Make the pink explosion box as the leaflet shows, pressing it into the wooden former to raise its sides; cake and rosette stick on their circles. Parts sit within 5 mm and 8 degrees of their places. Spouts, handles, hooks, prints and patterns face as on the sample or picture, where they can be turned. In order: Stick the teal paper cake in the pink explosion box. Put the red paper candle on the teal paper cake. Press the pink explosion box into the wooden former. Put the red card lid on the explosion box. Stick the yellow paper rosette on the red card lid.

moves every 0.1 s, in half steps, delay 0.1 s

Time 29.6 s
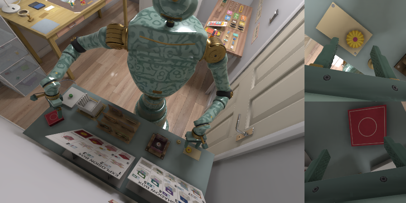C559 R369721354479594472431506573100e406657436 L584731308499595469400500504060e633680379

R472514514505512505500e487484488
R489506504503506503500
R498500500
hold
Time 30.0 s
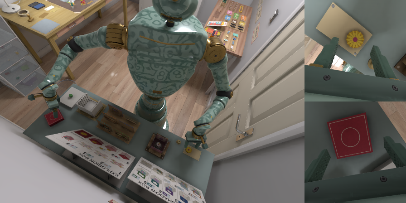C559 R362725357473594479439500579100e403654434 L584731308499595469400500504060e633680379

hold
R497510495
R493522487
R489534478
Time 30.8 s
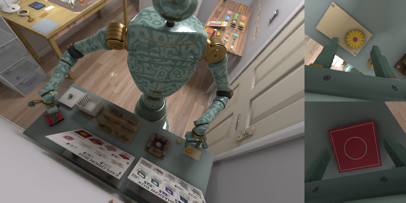C559 R359735351473594479438500579100e404660425 L584731308499595469400500504060e633680379

R493524495e501504484
R496514499
hold
hold
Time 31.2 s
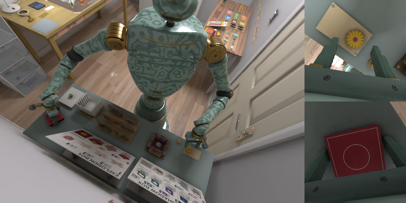C559 R357740350473594479438500579100e404661421 L584731308499595469400500504060e633680379

R500498500500500500485
hold
hold
hold
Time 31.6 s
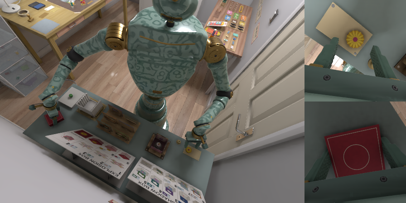C559 R357740350473594479438500579087e404661421 L584731308499595469400500504060e633680379

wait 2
R500486500
R502470502
R513450501500498500500
R525434503500494500500
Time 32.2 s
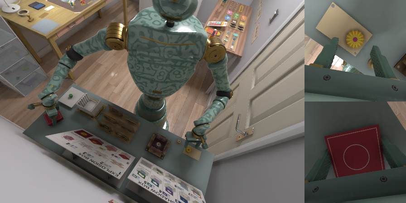C559 R357737350473594479438500579087e402659422 L584731308499595469400500504060e633680379

R546424505502492498500
R564420503502488498500e488456539
R576424502502486498500
R582432501502484498500
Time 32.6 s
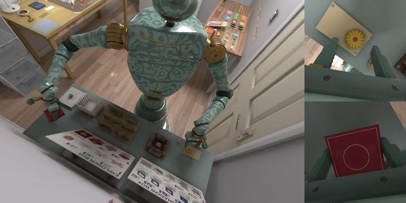C559 R367721350475594477433500575087e399649430 L584731308499595469400500504060e633680379

R591446493502480498500
R598460487503476497500
R603474484503474497500
R606486481502474498500
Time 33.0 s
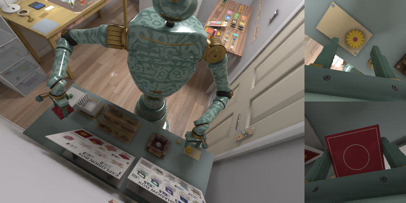C559 R386709349479595475423500564087e398643434 L584731308499595469400500504060e633680379

R608494481502474498500
R608496477502474498500
R594496480502478498500
R584496482501480496500
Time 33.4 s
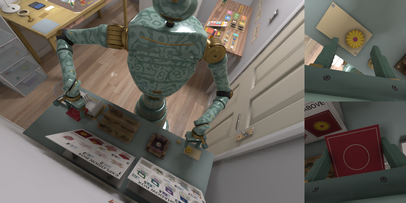C559 R410707345484595473412499548087e395640427 L584731308499595469400500504060e633680379

R577496486501482496500
R572496485502482498500e501520457
R574498482502482498500
R581498479502478498500
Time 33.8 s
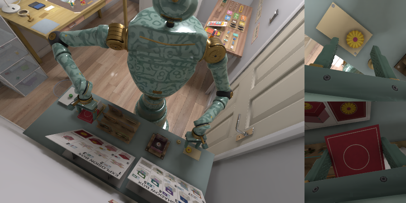C559 R427706342489596473406500535087e393638415 L584731308499595469400500504060e633680379

R587496477502474498500e521556446
R591496475503470497500e515528427
R590498473503466497500e516518421
R588498473501464496500e523520426
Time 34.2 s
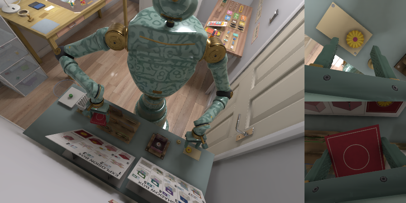C559 R445706337496596473401500517087e397650403 L584731308499595469400500504060e633680379

R586500473503464495500e528524429
R586500472503464497500e536528427
R588498471502464498500e540524428
R588498471503464495500e539508424
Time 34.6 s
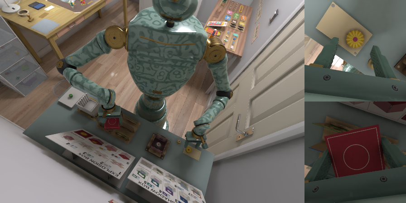C559 R465706330504597475401502489087e404655386 L584731308499595469400500504060e633680379

R584498472503466495500e541496424
R584498472502466498500e545494425
R586498473502464498500e553500432
R586500473503464495500e557506439
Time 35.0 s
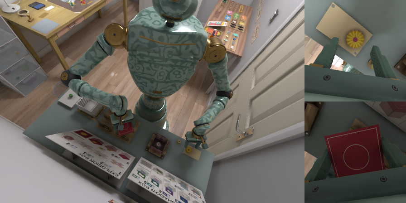C559 R481706325512597479406504466087e413656369 L584731308499595469400500504060e633680379

R584502474503466495500e557496439
R582504474503464497500e559492440
R582508474502464498500e563498450 L500498500
R581516477501466496500
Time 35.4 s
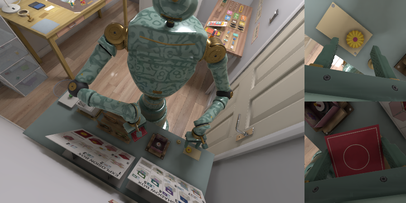C559 R503706318519597487421507439087e426655355 L584731308499595469400500504060e633680379

R577522479501466496500
R576528482502466498500
R572530485502468498500
R561528487501472496500
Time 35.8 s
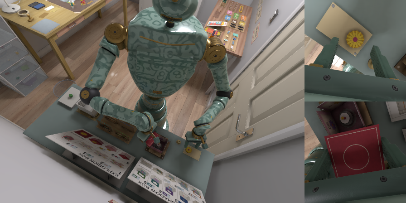C559 R520711313523597494440509420087e442657347 L584731308499595469400500504060e633680379

R541522493502480498500
R522512497502490498500
R508504498500496498500
R502502500
